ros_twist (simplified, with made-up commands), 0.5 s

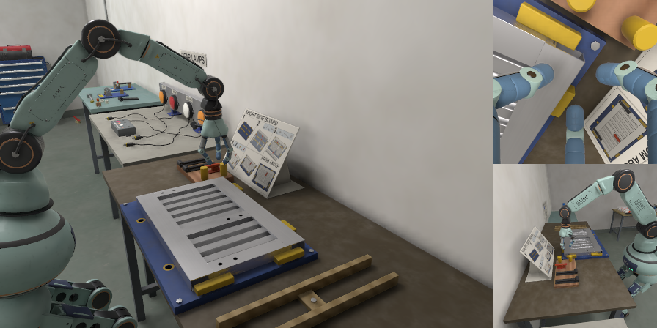R 510 -187 896, 5 -2 -100, 97 -25 5, 43, tips 0 -29 146, 26 15 146, -26 15 147. Base. Camera -241 -1129 1347, 64 68 -37, 72 -69 -1

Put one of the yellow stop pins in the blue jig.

twist: {linear: {x: 0.119, y: 0.090, z: 0.001}, angular: {x: 0.02, y: 0.09, z: 0.00}}
gripper: {position: 0.043}
thumb: {thumb_x: 0.000, thumb_y: 0.000, thumb_z: 0.000}
index: {index_x: 0.000, index_y: 0.000, index_z: 0.000}
middle: {middle_x: 0.000, middle_y: 0.000, middle_z: 0.000}
cmd_vel: {linear: {x: 0.000, y: 0.000}, angular: {z: 0.000}}
